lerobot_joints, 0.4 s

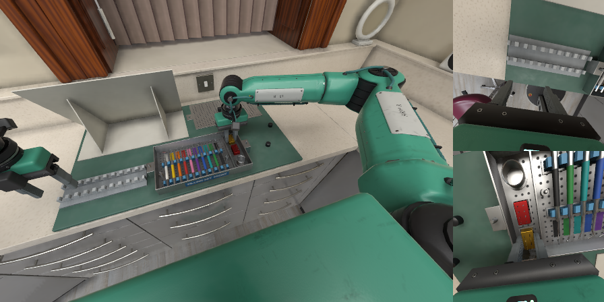R joints 90 43 -96 108 -92 84 -115, 555 -183 36, 0 0 -100, 1 100 0, 23. L joints 129 68 -125 127 -78 84 54, 440 329 133, 0 0 -100, 0 -100 0, 68. Torso joints 624. Base. Camera 128 -23 510, 60 -20 -77, -31 -95 0
{"right_j1.pos": 90.1, "right_j2.pos": 42.9, "right_j3.pos": -95.9, "right_j4.pos": 107.6, "right_j5.pos": -91.7, "right_j6.pos": 84.4, "right_j7.pos": -114.5, "right_grip.pos": 21, "left_j1.pos": 129.2, "left_j2.pos": 68.4, "left_j3.pos": -124.5, "left_j4.pos": 127.4, "left_j5.pos": -78.1, "left_j6.pos": 83.6, "left_j7.pos": 54.1, "left_grip.pos": 62, "t1.pos": 624.5, "forward.pos": 0.0, "left.pos": 0.0, "turn_left.pos": 0.0}

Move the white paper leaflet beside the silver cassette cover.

{"right_j1.pos": 90.1, "right_j2.pos": 42.9, "right_j3.pos": -95.9, "right_j4.pos": 107.6, "right_j5.pos": -91.6, "right_j6.pos": 84.5, "right_j7.pos": -114.5, "right_grip.pos": 34, "left_j1.pos": 129.2, "left_j2.pos": 68.4, "left_j3.pos": -124.5, "left_j4.pos": 127.4, "left_j5.pos": -78.1, "left_j6.pos": 83.6, "left_j7.pos": 54.1, "left_grip.pos": 62, "t1.pos": 624.5, "forward.pos": 0.0, "left.pos": -0.1, "turn_left.pos": 0.0}
